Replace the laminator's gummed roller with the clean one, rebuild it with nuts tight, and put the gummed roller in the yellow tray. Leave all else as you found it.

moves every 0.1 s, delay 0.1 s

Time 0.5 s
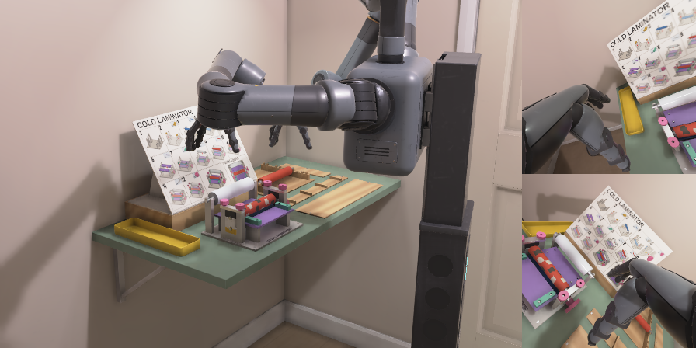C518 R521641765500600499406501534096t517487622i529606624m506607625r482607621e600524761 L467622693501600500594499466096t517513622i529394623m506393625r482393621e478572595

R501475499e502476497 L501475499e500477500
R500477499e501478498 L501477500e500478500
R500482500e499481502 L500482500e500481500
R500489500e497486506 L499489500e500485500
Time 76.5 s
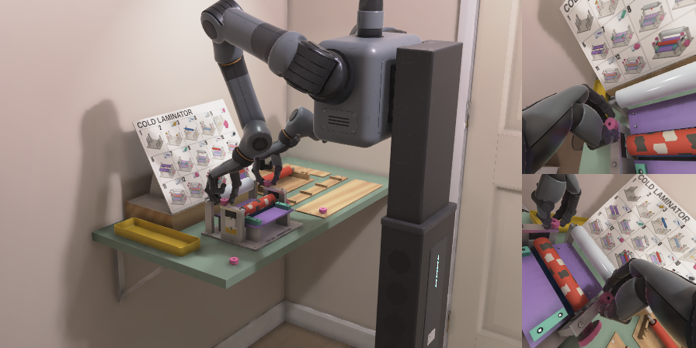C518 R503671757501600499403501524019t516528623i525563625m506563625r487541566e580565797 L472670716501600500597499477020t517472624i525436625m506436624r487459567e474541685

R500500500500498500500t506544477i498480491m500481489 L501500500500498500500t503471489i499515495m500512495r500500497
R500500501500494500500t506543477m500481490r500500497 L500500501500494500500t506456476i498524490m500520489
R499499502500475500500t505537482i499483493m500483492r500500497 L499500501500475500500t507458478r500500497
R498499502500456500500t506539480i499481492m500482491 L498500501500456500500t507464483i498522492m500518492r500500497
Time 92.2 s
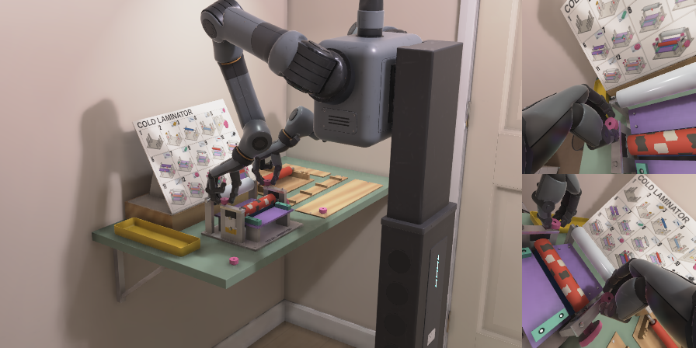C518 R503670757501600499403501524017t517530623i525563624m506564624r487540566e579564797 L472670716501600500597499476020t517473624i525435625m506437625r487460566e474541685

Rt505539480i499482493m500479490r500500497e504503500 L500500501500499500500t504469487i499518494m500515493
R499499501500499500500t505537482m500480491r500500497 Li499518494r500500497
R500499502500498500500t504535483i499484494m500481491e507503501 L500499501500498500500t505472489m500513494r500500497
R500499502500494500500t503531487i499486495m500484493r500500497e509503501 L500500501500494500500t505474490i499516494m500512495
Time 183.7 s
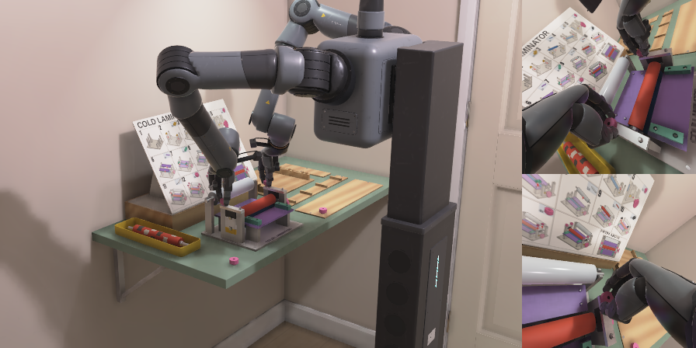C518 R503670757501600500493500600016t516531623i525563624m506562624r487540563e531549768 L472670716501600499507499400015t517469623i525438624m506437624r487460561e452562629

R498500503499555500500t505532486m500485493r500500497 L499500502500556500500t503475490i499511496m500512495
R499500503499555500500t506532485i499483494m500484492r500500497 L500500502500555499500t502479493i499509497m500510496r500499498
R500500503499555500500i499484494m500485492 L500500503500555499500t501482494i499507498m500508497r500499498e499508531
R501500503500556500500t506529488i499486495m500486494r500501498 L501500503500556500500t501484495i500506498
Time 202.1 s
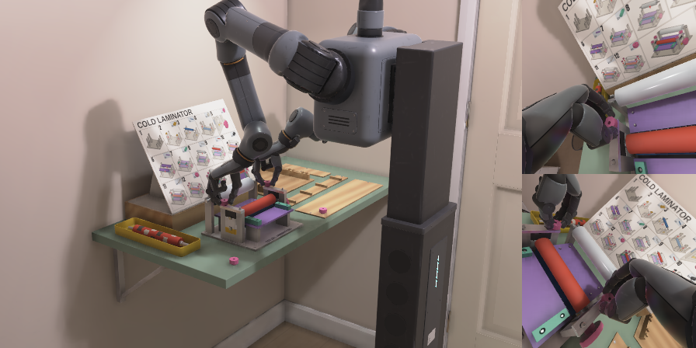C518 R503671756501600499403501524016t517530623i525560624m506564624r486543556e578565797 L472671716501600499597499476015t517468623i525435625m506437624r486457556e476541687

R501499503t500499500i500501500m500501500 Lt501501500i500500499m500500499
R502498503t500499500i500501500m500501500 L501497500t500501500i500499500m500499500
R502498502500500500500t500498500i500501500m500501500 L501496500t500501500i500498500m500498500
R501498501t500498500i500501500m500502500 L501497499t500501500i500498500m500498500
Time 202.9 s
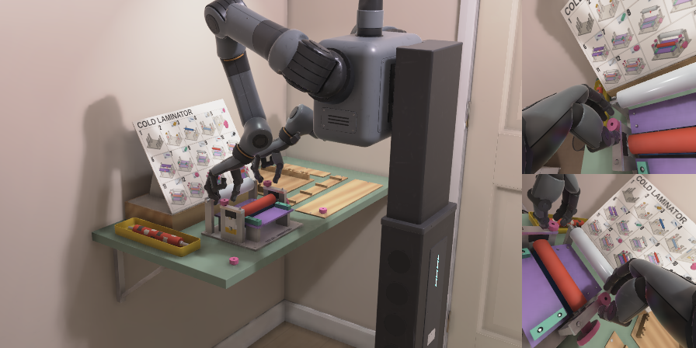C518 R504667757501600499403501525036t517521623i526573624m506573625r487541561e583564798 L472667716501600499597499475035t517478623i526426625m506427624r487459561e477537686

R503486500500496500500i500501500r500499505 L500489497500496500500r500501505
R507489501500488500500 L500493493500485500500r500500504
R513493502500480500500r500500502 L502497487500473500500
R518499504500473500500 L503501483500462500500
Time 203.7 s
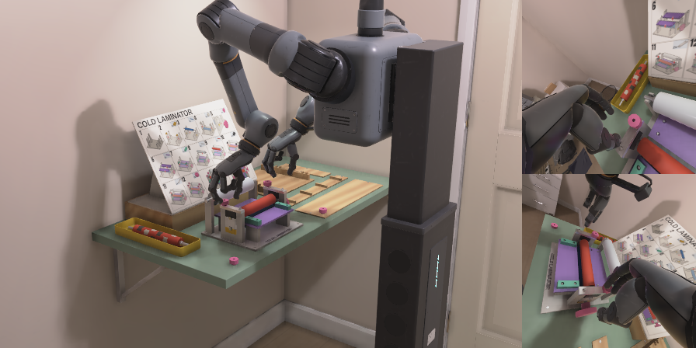C518 R515664759500600500406500466037t517520623i526574624m506573625r487540566e596557797 L475665705501600499584500555037t517480623i526426625m506426624r487460567e472541683

R523513505500465499500e501504500 L503511478500452500500e477529480
R523514505500465499500e496507501 L503511478499453500500e477528476
R524515504500465499500e493506502 L503512478500453499500
R523515504500465499500e488509502 L504513479500453500500
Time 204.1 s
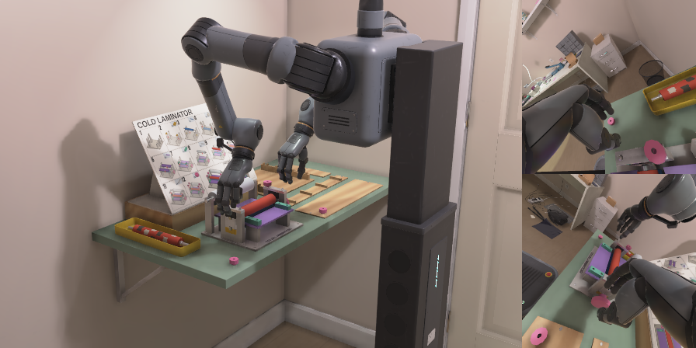C518 R525669761499600499435499424037t517520623i526574624m506573625r487540566e597558797 L477670696501600499527501596037t517480623i526426625m506426624r487460567e463553676

R523516504500466499500 L504514479500454500500e479526461
R523517505500466499500 L503515478500454500500
R523518504500465499500e486514502 L502516477500453500500
R523519504500465499500 L503517478501453500500
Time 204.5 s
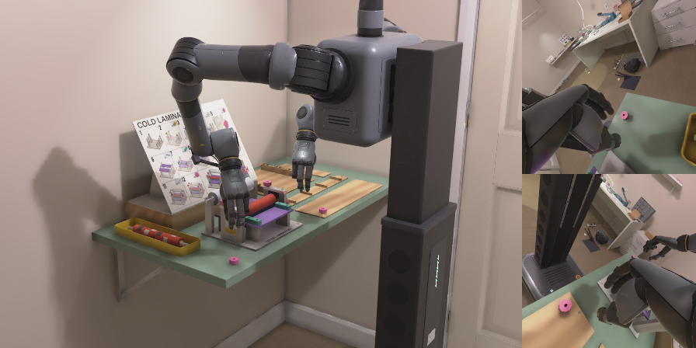C518 R535676763499600499482499402037t517520623i526574624m506573625r487540566e592562798 L478676687500600499457501590037t517480623i526426625m506426624r487460567e455563660

R524521504500465499500 L504519478501453500500
R523522504500466499500 L505522479501454499500
R520522504500469499500 L504524481501458500500
R514519503501477500500 L502522486500470500500
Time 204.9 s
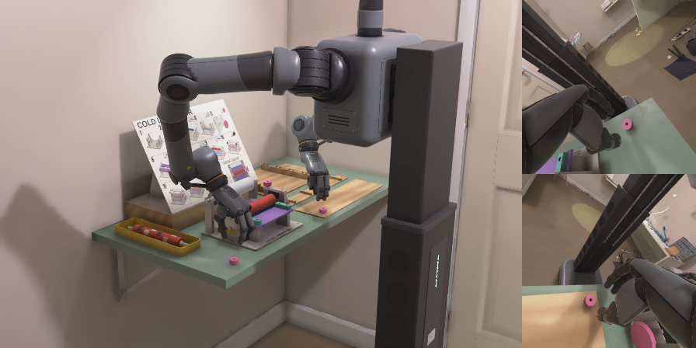C518 R546686765500600498537498407037t517520623i526574624m506573625r487540566e583569798 L480686677501600499406501534037t517480623i526426625m506426624r487460567e451571636

R508514501501488500500 L501517492501484500500
R504508501500495500500 L501510497501494500500
hold
hold
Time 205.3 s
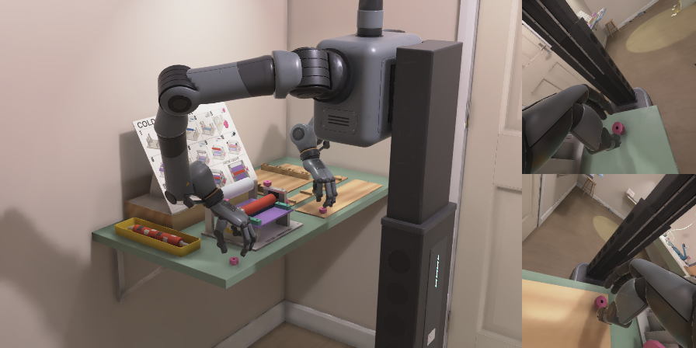C518 R548690766499600498547499412037t517520623i526574624m506573625r487540566e581572797 L480691674501600499402501519037t517480623i526426625m506426624r487460567e452575632

R500500499
hold
hold
hold
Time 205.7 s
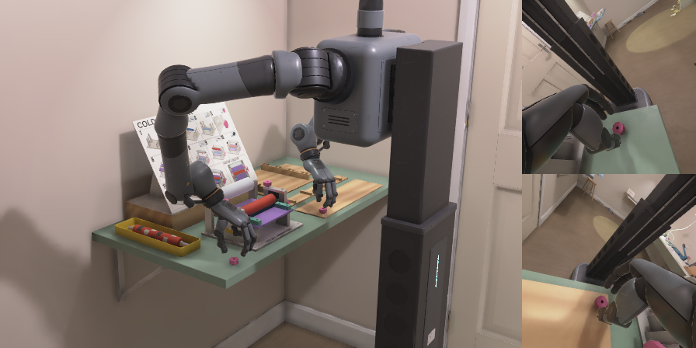C518 R548690766500600499547499412037t517520623i526574624m506573625r487540566e581572797 L480691674501600500402501520037t517480623i526426625m506426624r487460567e452575632

hold
hold
L499500500
hold
hold
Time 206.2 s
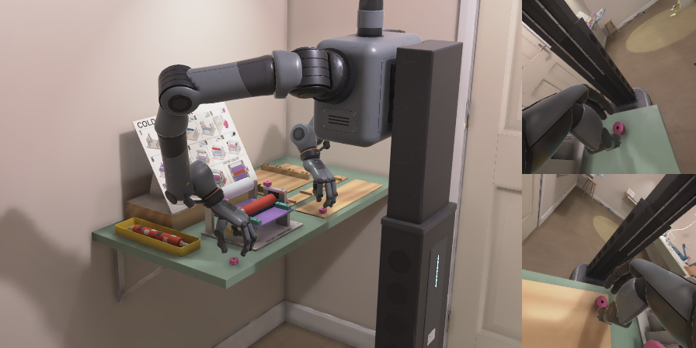C518 R548690766500600499547499412037t517520623i526574624m506573625r487540566e581572797 L480691675501600500402501520037t517480623i526426625m506426624r487460567e452575632

hold
R500507499 L500507499
R499513498 L499513498
R499515498 L498515498
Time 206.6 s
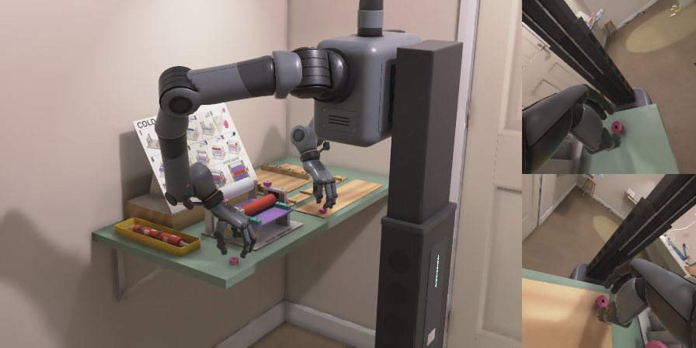C518 R548693765500600498547499412037t517520623i526574624m506573625r487540566e580574797 L480694674501600500402501520037t517480623i526426625m506426624r487460567e452577632

R499513499 L499514500
R500508500 L500508500
hold
hold
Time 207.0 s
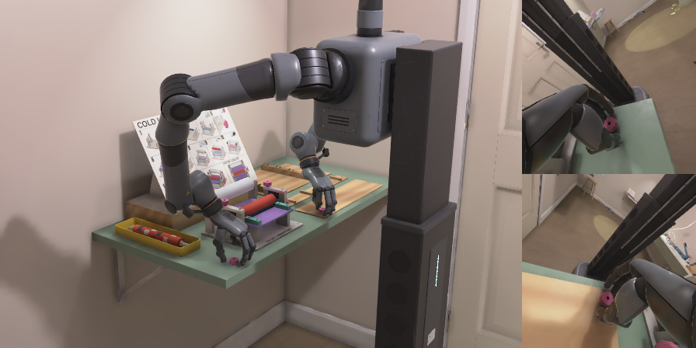C518 R547697765500600498547499412037t517520623i526574624m506573625r487540566e578577796 L480698674501600500402501520037t517480623i526426625m506426624r487460567e453580633

hold
L500500500
R500500500
Rt500504500i500496500m500494499 Lt500496501i500505500m500504501
hold
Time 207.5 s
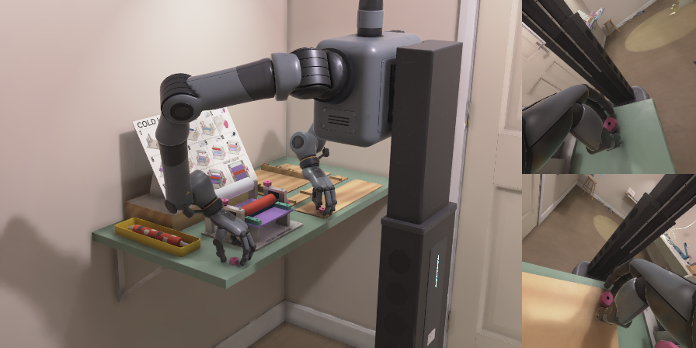C518 R547697765500600499547499412037t517520623i526574624m506573625r487540566e578577797 L480698674501600500402501520037t517480623i526426625m506426624r487460567e453580633

Rt500504500i500496500m500495500 Lt500496500i500505500m500504500
Rt500503500i500496500m500496500 Lt500495500i500505500m500506500
Rt500503500i500496500m500496500 Lt500495500i500505500
Rt500503500i500496500m500495500 Lt500495500i500505500m500505500
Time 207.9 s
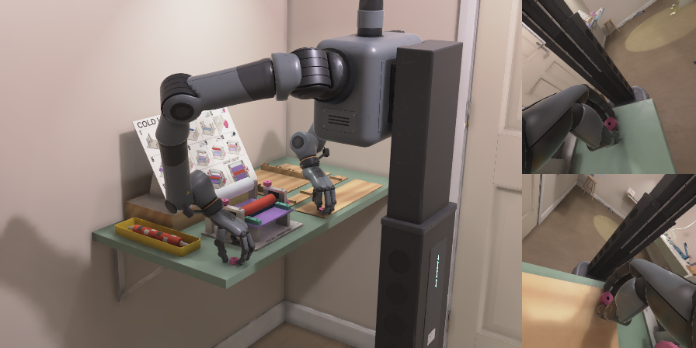C518 R548697765500600499547499412025t517525623i525568624m506565624r487540566e579577796 L480698674501600500402501520023t517474624i525434625m506434625r487460567e453580633

Rt500504500i500496500m500496500 Lt500495500i500505500m500506500
Rt500504500i500496500m500495500 Lt500500499i500501500
Rt500499500i500496500m500501500 Lt500496499i500503499m500502499
Rt500501500i500501500m500499500 Lt501487496i500506498m500504497r500500498
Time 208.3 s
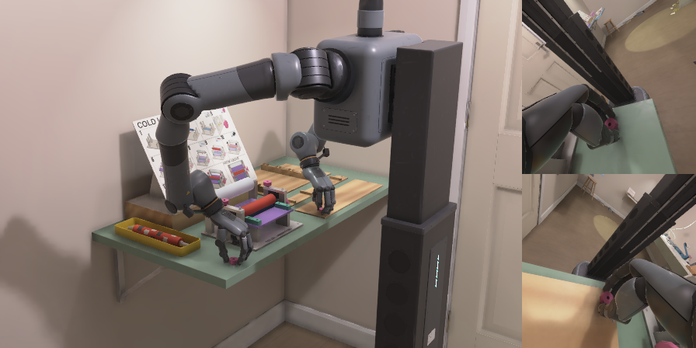C518 R548696765500600499547499412020t517526624i525564625m506563625r487540566e579577797 L480698674501600500402501520020t517473624i525436625m506438625r487460567e453580633

Rt501509498i500498499m500496498r500500499 Lt502482495i499508498m500505497r500500497
Rt502517496i500494498m500492497r500500497
Lt502485496m500506498r500500497
Rt501514496i499493498m500492497r500500497 Li499509497r500500497
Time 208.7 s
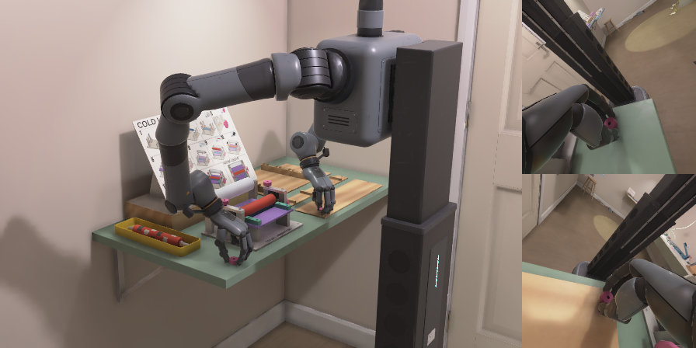C518 R548697765500600499547499412018t517529623i525564624m506562625r487540564e579577797 L480698674501600500402501520017t517471623i525436625m506437624r487460563e453580633

Rr500500497 Lr500500497
Rr500500497
R500498500r500500497 L500498500r500500497
R500494500 L500494500
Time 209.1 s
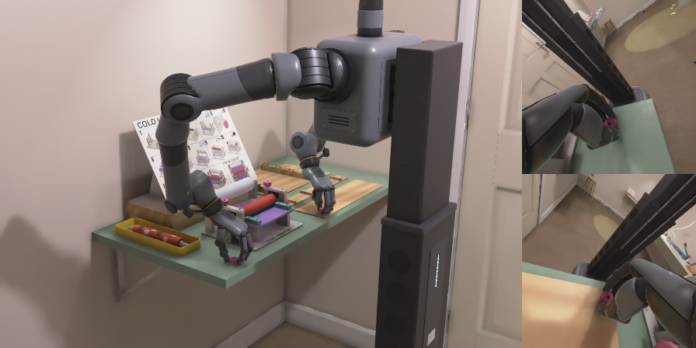C518 R548696765500600499547499412018t517529623i525564624m506562625r487540561e579577797 L480698674501600500402501520017t517471623i525436625m506438624r487460560e453580633

R499490499500496499500r500501497 L500488501500497500500
R497489498500489499500e495495500 L500482504500492500500r500499498
R492487496500478500500e486496498 L501477508500484500500e498482489
R486483494500466500500r500501499 L502475513500475500500e500482482
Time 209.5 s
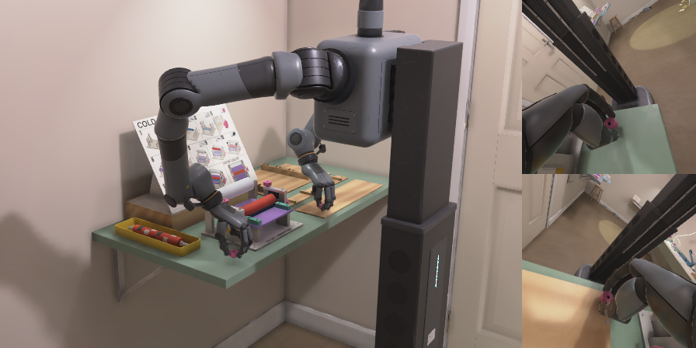C518 R547692765500600498557499418018t517529623i525564624m506562625r487541558e578575797 L480691675501600500401501512017t517471623i525436625m506438624r487459557e452576631

R483481492501458500500t501515496i499492498m500491497 L501476516500470500500r500498499
R483482491501455500500t501517495i499491498m500490496r500501499 L501479516500468500500t502485496
R483482491501454499500t501520494i499490497m500489495 L502481516501468500500t502483495i499510497m500507497
R483482491500454499500 L503482516501468500500t502481494i499511496m500508496
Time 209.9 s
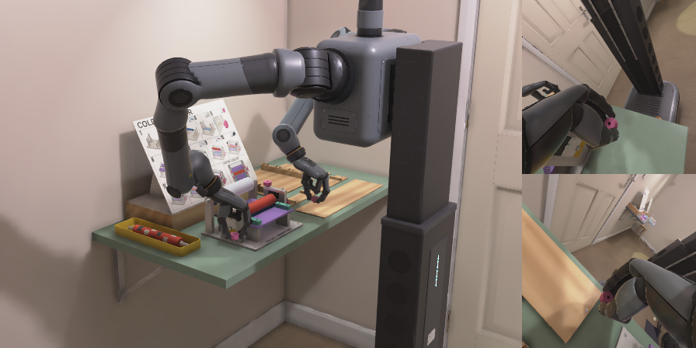C518 R540685761500600499594500467017t517529623i525563625m506562625r486542557e564570793 L480681682500600499406500467017t517471623i525436625m506438624r486457556e453569622

R483483491500455500500 L503483517500468500500t503480493m500509496
R483484491500455500500 L502484518500468500500t503480494
R483485492501455500500e467480478 L502486517501467500500m500508497
R483485492501455500500e471480478 L502487516501467500500
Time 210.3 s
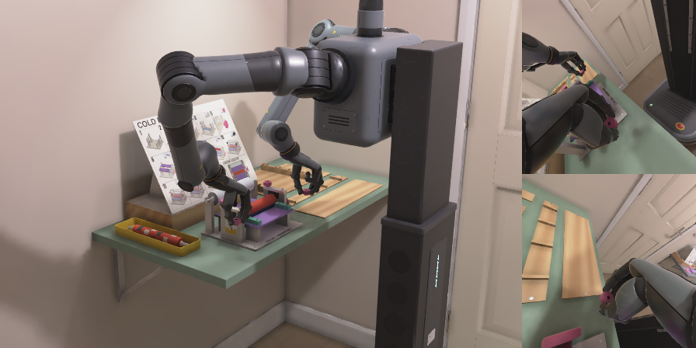C518 R532677757500600499591500542017t516529623i525563624m506562625r486542556e545562784 L481674691501600499437500423017t517470623i525437624m506438624r486457556e455564613

R483485491501455500500e476480479 L503487516500468500500
R483485491500455500500 L503487517500468501500
R483486492500455500500 L503489518501468501500
R483487492500455500500 L503489518501468501500
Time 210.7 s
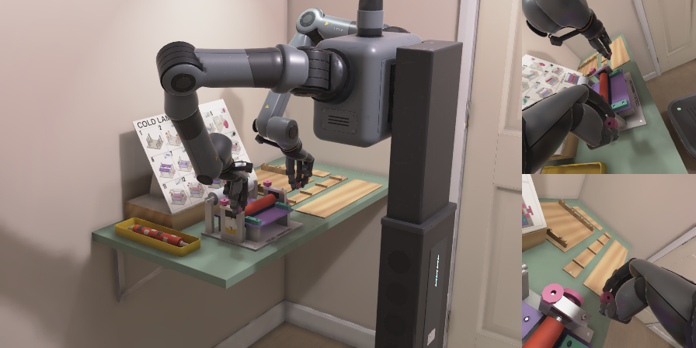C518 R525670754501600499543501590017t516529623i525563624m506562625r486542556e537552775 L482668698501600499481500402017t517470623i525436624m506438624r486457556e455559615

R483488491501456500500 L503491517500468500500e497503510
R484489491501456500500 L503492517500468500500e497515504
R485492492500459500500 L503496515500471501500
R487496493500465500500 L502500512500475501500
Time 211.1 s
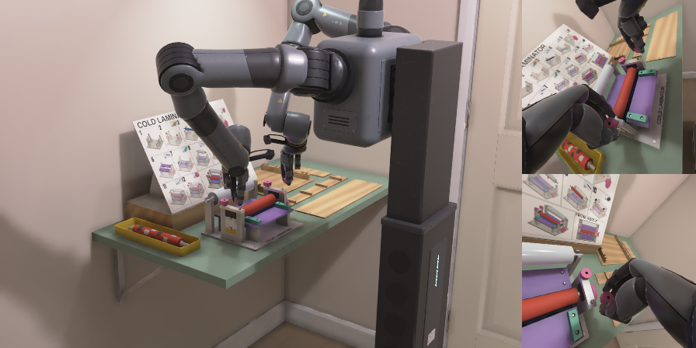C518 R518666751502600500486500599017t516529623i525563624m506562625r486542556e534545770 L483665704502600499523499403017t517470623i525436624m506438624r486457556e454560618

R492502496500476500500 L502504509500483501500
R496506498500489501500 L502508506500492501500
R498507500500497501500 L500507503t502483495i499510497m500507497
L500504500500500500500t501486496i499509497m500505498
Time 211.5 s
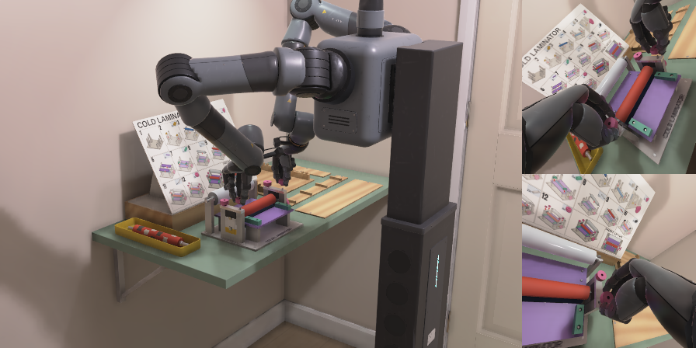C518 R515668749501600500457501590017t516529623i525563624m506562625r486542556e532543766 L483668708501600499543499410017t517470623i525436624m506438624r486457556e453568624

hold
Li499509498
Rt503520493
hold
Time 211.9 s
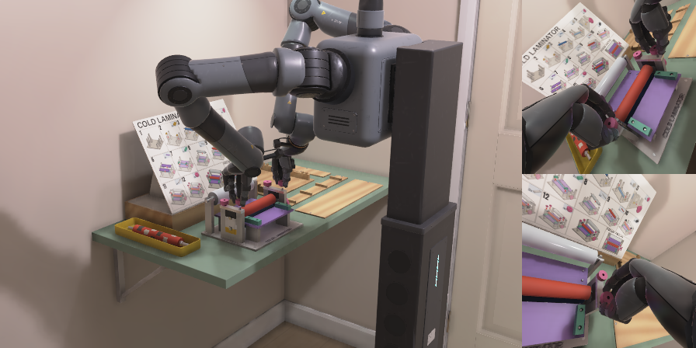C518 R515668749501600500457501590017t516529623i525563624m506562625r486542556e532543766 L483668707501600499543499410017t517470623i525436625m506438624r486457556e453568624

hold
hold
Rt502514496i500494498m500492497r500501500
R501501499 L501501499
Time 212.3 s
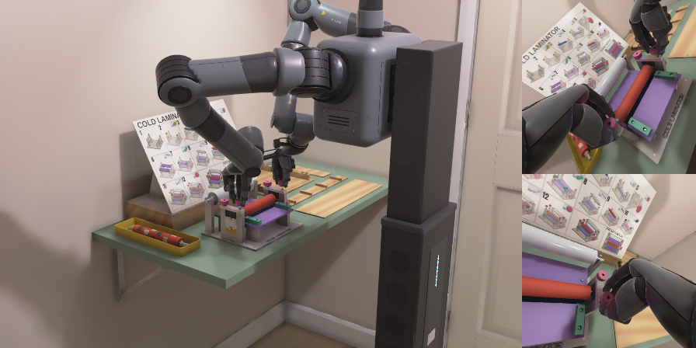C518 R515668749501600500457501590017t517529623i525563624m506562625r486543556e532543766 L483668707501600499543499410017t516470623i525436625m506438624r486457556e453568624

R501503499 L501503499
R501505499 L501505499
R500505500 L500505499
R500504500 L500504500
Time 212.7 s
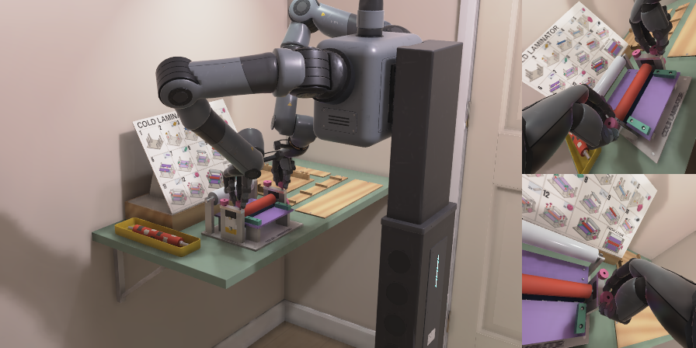C518 R515670749501600500457500590018t517529623i525563624m506562625r486543556e531544766 L483669707501600499543499410017t517470623i525436625m506438624r486457556e453569624

Ri499493498 Lt502485496i499510497m500506498
Lt502483495i499511496m500507497
Rt501517495i499492497m500491496 Lt502486496i499509497m500506498
Rt501519494i499491497m500490495
Rt501520494i499490497m500489495
hold
R500500499500502500500 L500500499500502500500
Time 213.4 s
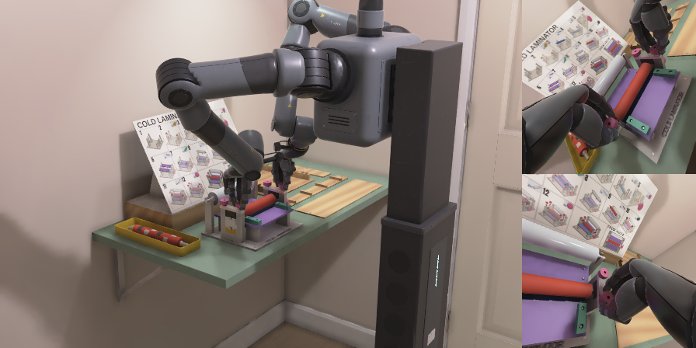C518 R515670749501600500457500590017t517529623i525563624m506562624r486543556e531545766 L483670707501600499543499410017t516471623i525436625m506438624r486457556e453570624

R499500499500506500500 L500500499500505500500
R499500499500518500500 L499500499500518500500e500489497
R498500500500537500500 L498500499500538500500t502484496i499510497
R498501500499550500500 L498500500500550500500t502483495i499511497m500507497
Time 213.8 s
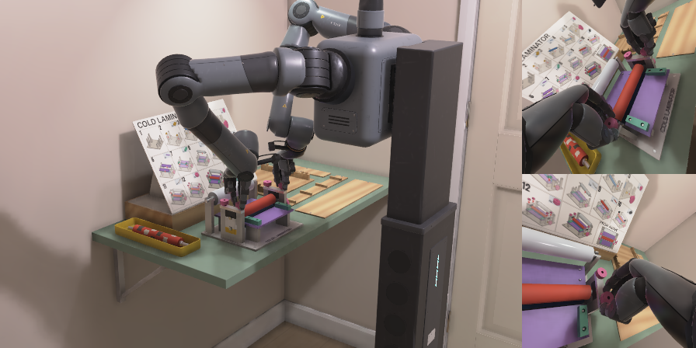C518 R515670749501600500476500597017t516529623i525562624m506562624r486543556e531547767 L483670707500600500524500403017t517471623i525436625m506438624r486457556e453567623

R498501500499555500500 L498500500500554500500t502481494i499512496
R499501501500555500500e506521512 L498500500500555499500t502480494m500508497
R499501501500555500500t505519494i499492497 L498501501499555499500e496495527
R499501501499555500500 L499500501499555500500
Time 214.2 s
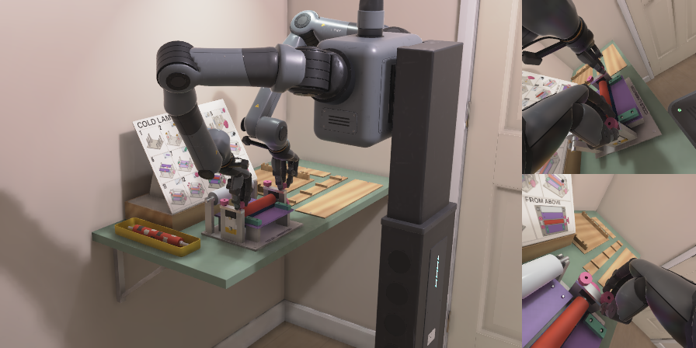C518 R515670749501600500554499584017t515529623i525562624m506563624r486543556e533556772 L483670707501600500446501416016t517470623i525436625m506438624r486457556e452561626

R499501501499555500500 L499500501500555500500
R500501502499555500500 L500501502500555500500
R500501501500555500500 L500501502499555500500
R500501501500555500500 L500500502499555500500e509500554
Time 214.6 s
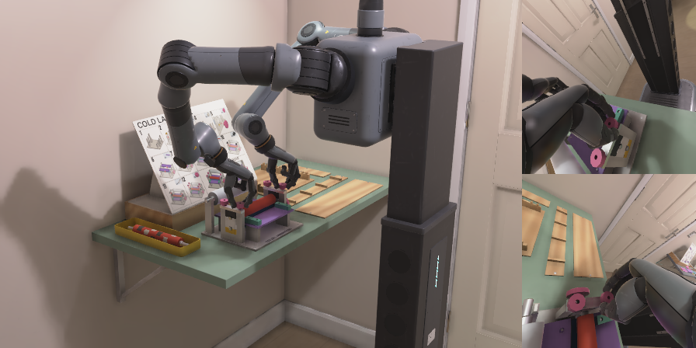C518 R515670749501600499600499508017t516529623i525563624m506563624r486543556e541566781 L483670707501600500400501492016t517470623i525436625m506438624r486457556e452562647

R501501502500556501500e529508521 L501500502500555500500
R501501502500555501500 L501501502500555500500
R501501501500555500500 L502500502500555500500
R502501501499555500500 L502500502500555501500
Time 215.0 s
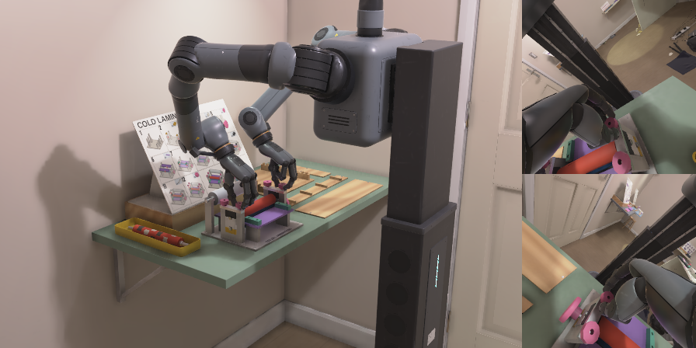C518 R515670749501600499574499433017t517529623i525563624m506562624r486543556e555569790 L483670707502600500426501567016t517470624i525436625m506439624r486457556e458562667

R502501500499556501500 L503501502500555501500
R502501500500556500500 L503500501500555501500
R502501500500555500500e547495512 L503500501500555500500
R502501499500555500500 L503501500500555500500e523483527
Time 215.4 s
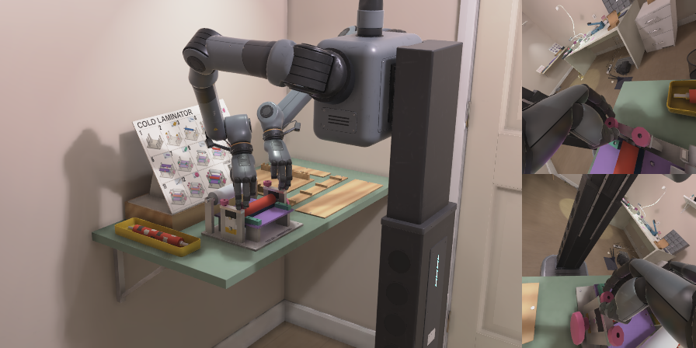C518 R515670749501600499511499401017t517529623i525563624m506562624r486543556e570569795 L483670708501600500489500599016t518470624i525436625m506439624r486457556e464559678

R502500499500555500500 L503500500500555500500
R502501499499555501500 L503500500500556500500
R502501498500555501500 L503500499500555500500t500480493i499513496m500507497
R501500497500555500500 L502500499500555500500
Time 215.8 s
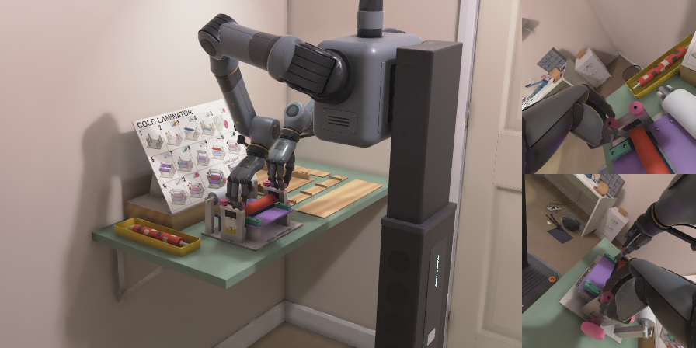C518 R515670749501600499434500424017t517529623i525563624m506562624r486543556e586566798 L484670707501600500565500576016t518470624i525436625m506438624r486457556e472551687

R500500497499555501500e484480498 L502500498500555500500
R499500498499555501500e494503500 L502500498500555500500e510484504
R500500499500555500500e506528502 L502500499500555500500
R502499500501543499500e509533501 L502499499500543499500
